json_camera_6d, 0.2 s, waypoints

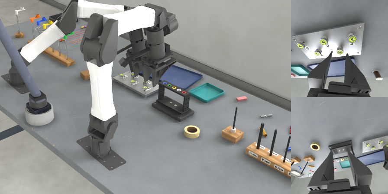R 15 -55 1512, 10 80 60, -64 -41 65, 42. L -49 -107 1824, 18 81 55, -37 -46 80, 40. Camera 885, 3 -86 -51
{"right": {"position": [0.015, -0.055, 1.512], "rotation": [-0.762, 0.447, -0.468, -0.639, -0.407, 0.652], "gripper": 0.042}, "left": {"position": [-0.049, -0.107, 1.824], "rotation": [-0.910, 0.352, -0.219, -0.372, -0.464, 0.804], "gripper": 0.040}}

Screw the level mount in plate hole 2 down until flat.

{"right": {"position": [0.015, -0.054, 1.512], "rotation": [-0.762, 0.447, -0.469, -0.640, -0.407, 0.652], "gripper": 0.042}, "left": {"position": [-0.049, -0.101, 1.826], "rotation": [-0.678, 0.502, -0.537, -0.721, -0.314, 0.618], "gripper": 0.040}}
